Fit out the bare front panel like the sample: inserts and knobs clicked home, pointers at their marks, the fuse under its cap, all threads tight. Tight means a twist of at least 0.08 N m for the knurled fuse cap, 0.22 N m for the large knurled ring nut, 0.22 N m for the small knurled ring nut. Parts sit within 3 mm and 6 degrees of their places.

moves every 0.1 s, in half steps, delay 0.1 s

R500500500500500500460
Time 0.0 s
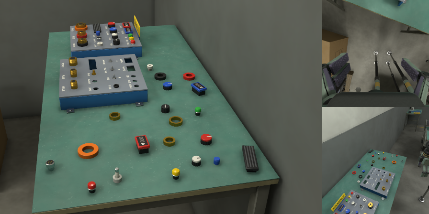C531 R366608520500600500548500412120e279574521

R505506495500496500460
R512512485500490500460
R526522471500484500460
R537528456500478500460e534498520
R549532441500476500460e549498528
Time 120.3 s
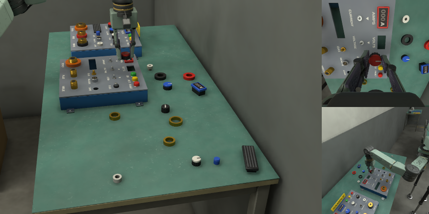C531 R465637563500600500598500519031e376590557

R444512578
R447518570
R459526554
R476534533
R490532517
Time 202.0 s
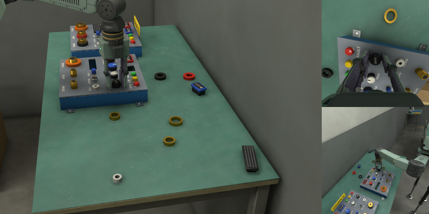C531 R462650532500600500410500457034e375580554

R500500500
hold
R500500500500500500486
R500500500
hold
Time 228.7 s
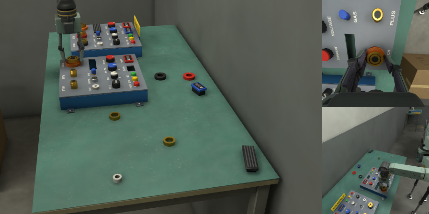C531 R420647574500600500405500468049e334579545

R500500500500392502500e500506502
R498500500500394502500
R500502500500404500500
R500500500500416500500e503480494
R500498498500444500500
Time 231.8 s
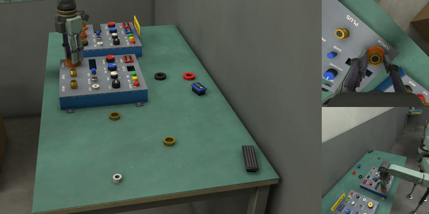C531 R420647574500600500437500578040e334593549

R496500498498608500500
R496500498498608500500
R496500498498608500500e500526504
R496500498500606500500
R496500498500608502500
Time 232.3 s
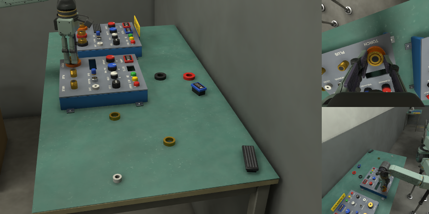C531 R420647574501600500521500598040e334598550

R496500500500608502500
R496500500500608500500e500486498
R496500500500608500500
R496500500500608500500
R496500500500606500500
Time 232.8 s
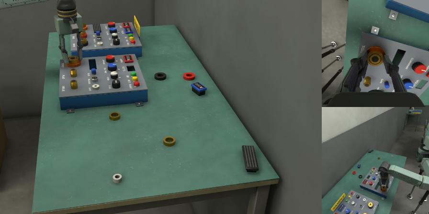C531 R420647574500600499594500535040e334599550

R496500500500606500500
R498500502500604500500e498504500
R498500502500606500500e496478496
R498500502500598498500
R498500502500582498500
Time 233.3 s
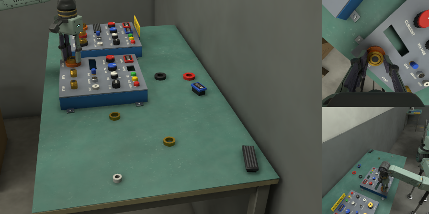C531 R420647574500600499576500435040e334599550

R498500502500558500500
hold
R500500500500506500500
hold
hold
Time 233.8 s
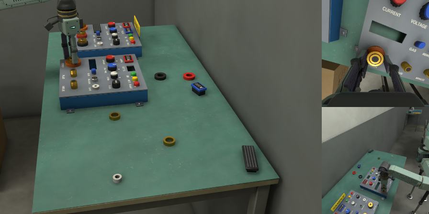C531 R420647574500600500550500413040e334600550

R498500502500500500510
R498500502500500500509
R500500500
hold
R500500500500484500500
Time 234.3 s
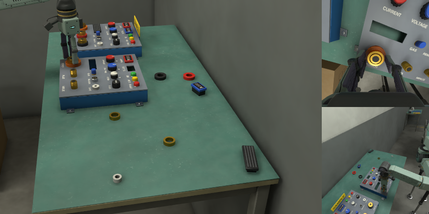C531 R420647574500600500550500413049e334600550

R500500500500456500500
R500500500500428500500
R500500500500408500500
R500500500500398500500
R500500500500396500500
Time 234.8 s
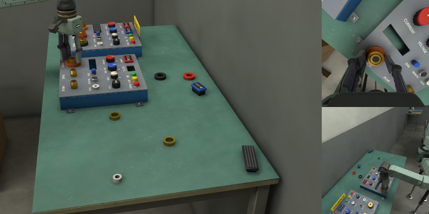C531 R420647574500600500593500463049e333597549

R500500500500392500500
R500500500500392500500
R500498500500394500500
R500500500500394500500
R500500500500394500500
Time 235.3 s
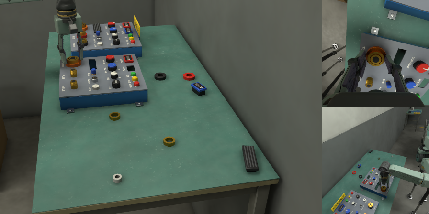C531 R420647574500600500587500550049e333592549

R500500500500394500500
R500500500500394500500
R500500500500394500500e503468492
R500500500500396500500
R500498500500394500500
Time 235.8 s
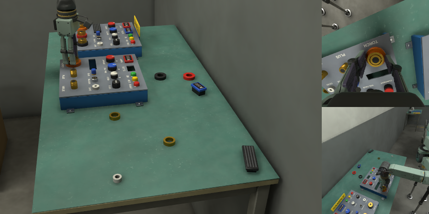C531 R420647574500600500497500600049e334584546

R500500500500394500500
R500500500500394500500
R500500500500392500500e500500500
R498498500500392500500
R500500500500394500500e500492498
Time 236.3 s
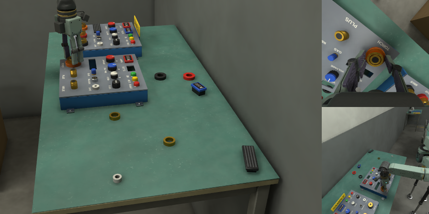C531 R420647574500600500421500561049e334580545

R500500500500392500500e500506502
R500500500500394500500
R500500500498392500500e500502500
R500500500500394500500e500510504
R500502500500392500500
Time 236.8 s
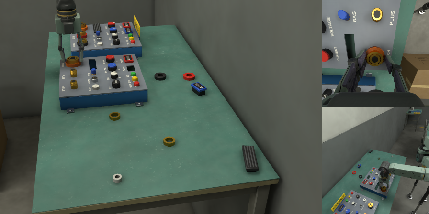C531 R420647574500600500409500458049e334580545

R500500500500394502500e502496500
R500498500500394502500e500506502
R500500500500402500500
R500502500500418500500
R500500500500446500500
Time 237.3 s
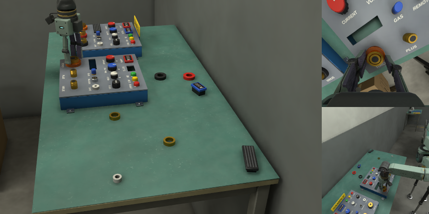C531 R420647574500600500477500403049e335578545

R500498500500474500500
R500500500
R500500500
R500500500500500500460
R500500500500500500460
R500500500500500500460
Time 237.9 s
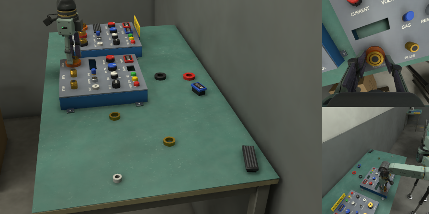C531 R420647574500600500488500401046e335577545

R500500500500500500460
R500500500500500500490
R500500500500500500490
R500500500500500500490
hold
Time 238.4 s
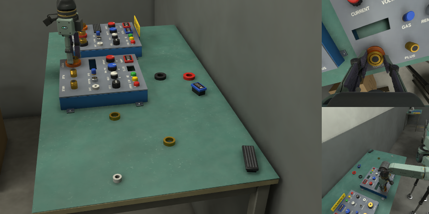C531 R420647574500600500488500401040e335577545

R500500500500516500500
R500500500500544500500
R500500500500572500500e493530509
R500500498500592500500
R500500498500604500500
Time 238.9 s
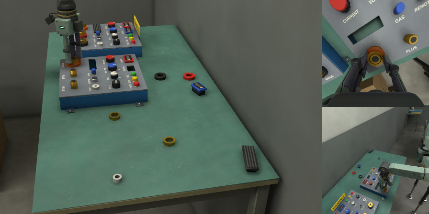C531 R420647574500600500459500409040e334580546

R500500498498608500500
R500500498498610500500
R498500498498608500500
R498500498498610500500
R498500498498608500500
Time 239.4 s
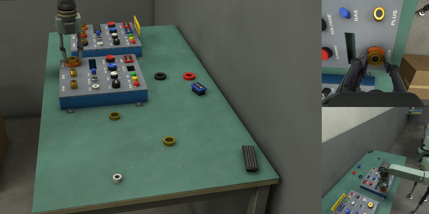C531 R420647574500600500401500484040e334587548

R498500498498608500500
R498500498498608500500
R498500498498610500500
R498500498498610500500
R496500498498610500500
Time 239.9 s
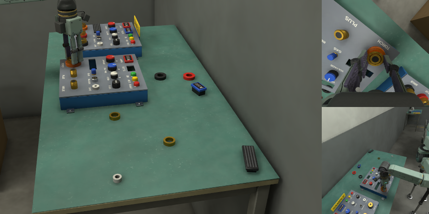C531 R420647574500600500434500575040e334593549

R496500498498610500500
R496500498498610500500e502526504
R496500498498610500500
R496500500500610500500
R496500500500608500500
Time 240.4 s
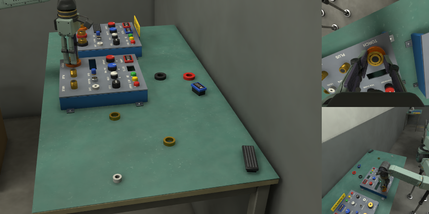C531 R420647574500600500529500596040e334599550

R496500500500610500500e500502500
R496500500500610500500e495482495
R496500500500608500500
R496500500500602500500
R498500502500592500500
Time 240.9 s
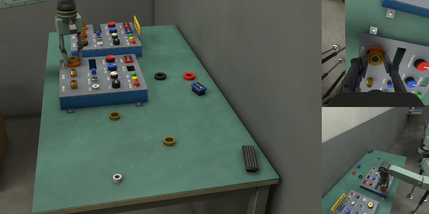C531 R420647574500600499598500519040e334599550

R498500502500584500500
R498500502500574500500
R498500502500566500500
R498500502500562500500
R500500502500558498500
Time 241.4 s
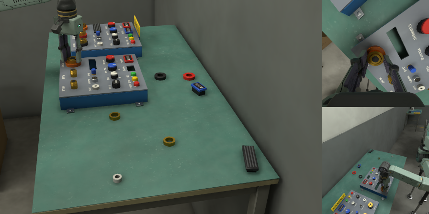C531 R420647574500600499588500452040e334602550

R500500500500554500500
R496500498500546500500
R498500500502534500500
hold
R500500502500506500500
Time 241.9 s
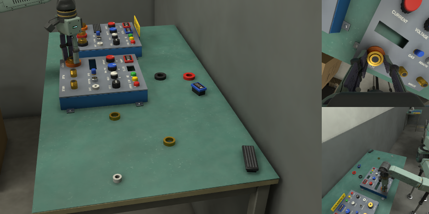C531 R420647574501600500564499424040e334603550

R500500502500504500500
hold
hold
R500500500500502500511
hold
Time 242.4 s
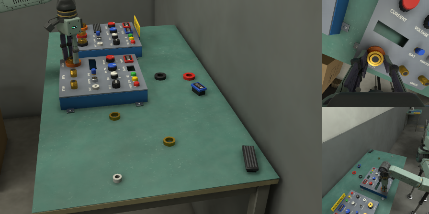C531 R420647574500600499563499422040e334603550

hold
hold
hold
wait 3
R500486500500492500500e498472498
R504470500500484500507e499446494
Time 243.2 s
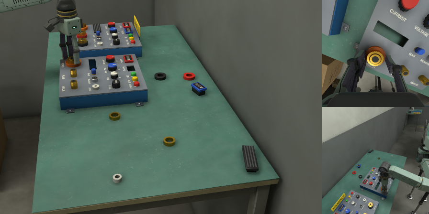C531 R420647574500600499563499422051e334601550

R524458501500478500500
R548454500500474500500
R574458501500472500500
R591466499500472500500
R599476500500472500500
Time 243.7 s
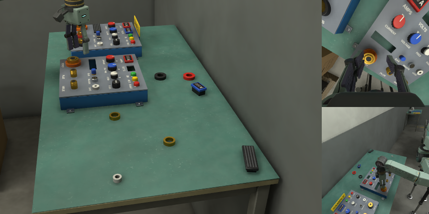C531 R429637574500600499577500436058e343591553

R603480498500472500500
R603486498500472500500
R601492500502472500500
R603498500502470498500
R605504498502470498500
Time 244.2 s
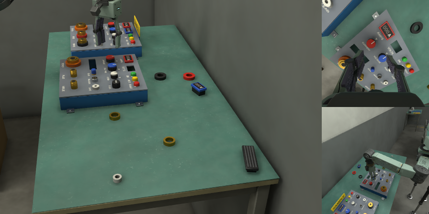C531 R456632573499600499591500458058e369586556

R603512500502472498500
R603518500500472498500
R597530499500472500500
R593544499502470500500
R583560500502470498500
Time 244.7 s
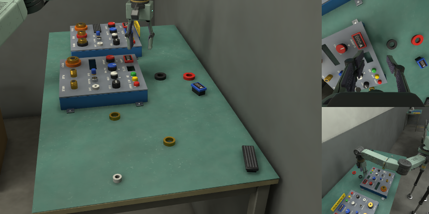C531 R483635573499600499599500484058e397587553

R564572500502472498500
R540574501502472498500
R520566500502472498500
R506548503500476498500
R502534502500482500500
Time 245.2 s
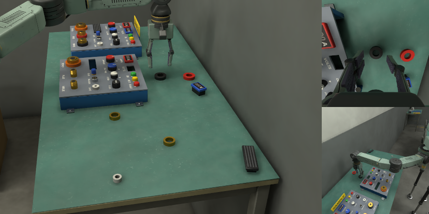C531 R498652573500600500599500511058e411596549

R500516502500490500500
hold
hold
hold
R500508496
